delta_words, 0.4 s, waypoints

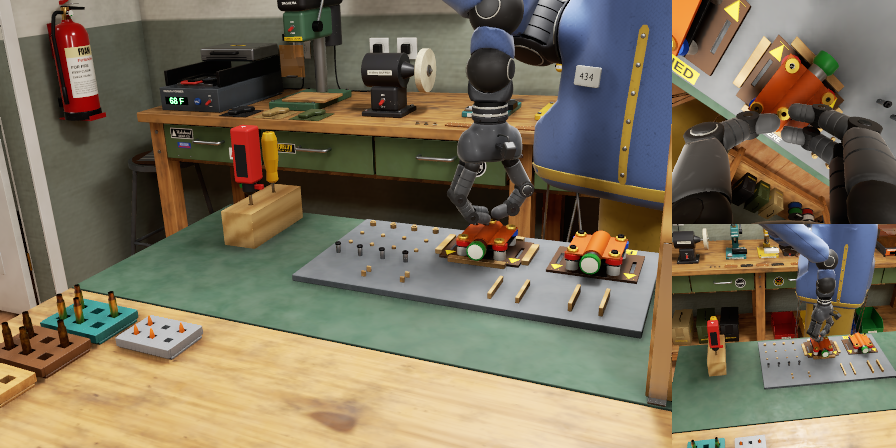R 246 448 1229, 0 100 -1, -99 0 -16, 4, tips 0 -16 159, 15 14 161, -15 7 159. Camera 515, -2 34 94, 100 6 0

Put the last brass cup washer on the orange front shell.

R left 20 down 8 away 37 ccw 7 close 4t500503498i500496498m500500500
